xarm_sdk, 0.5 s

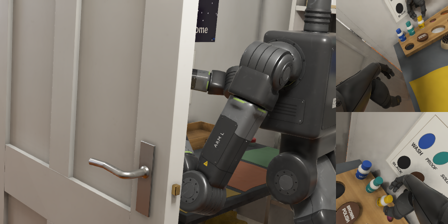R 679 -37 107, 1 -3 -100, 97 25 1, 48, tips 15 15 125, 24 78 126, 6 78 126, -10 40 66, -22 40 59. L 418 222 101, 0 0 -100, -100 -7 0, 57, tips 15 -11 124, 24 -83 125, 6 -83 126, -10 -40 66, -21 -39 60. Base. Camera -520 1343 537, 57 -80 -20, -80 -59 8
right.set_servo_cartesian([678.8, -36.5, 107.0, 179.6, 1.7, 104.2])
right.set_gripper_position(421)
right.move_thumb(15.3, 15.2, 124.8)
right.move_index(24.1, 77.8, 125.7)
right.move_middle(6.3, 77.8, 125.7)
right.move_ring(-9.7, 39.8, 66.1)
right.move_little(-21.7, 39.5, 59.4)
left.set_servo_cartesian([418.1, 221.8, 101.1, -180.0, -0.1, -85.8])
left.set_gripper_position(504)
left.move_thumb(15.2, -10.8, 124.5)
left.move_index(23.7, -82.7, 125.4)
left.move_middle(6.4, -82.7, 125.5)
left.move_ring(-9.7, -40.0, 66.4)
left.move_little(-21.3, -38.8, 59.9)
base.move(0.0, 0.0, 0.0)

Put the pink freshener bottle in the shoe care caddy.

right.set_servo_cartesian([597.9, -67.3, 131.1, 179.8, 1.2, 102.0])
right.set_gripper_position(422)
right.move_thumb(15.3, 15.0, 124.8)
right.move_index(24.1, 78.0, 125.7)
right.move_ring(-9.7, 40.6, 66.2)
right.move_little(-21.5, 39.5, 59.5)
left.set_servo_cartesian([417.8, 221.3, 101.1, -180.0, 0.0, -85.8])
left.move_thumb(15.4, -10.9, 124.5)
left.move_index(23.7, -82.9, 125.4)
left.move_middle(6.3, -83.1, 126.0)
left.move_little(-21.5, -38.9, 59.6)
